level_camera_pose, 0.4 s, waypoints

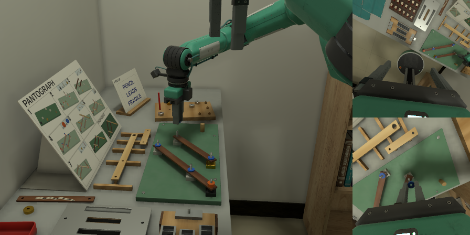R 3 478 1086, 0 100 1, 42 -1 91, 18. L 90 124 660, 0 100 0, -22 0 98, 110. Base. Camera 1361, 0 40 92, 100 0 0
R501619521500600501542499591018 L522531415500600500478500598110 B500500500

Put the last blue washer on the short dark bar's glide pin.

R500623519500600500542500591000 L523531415
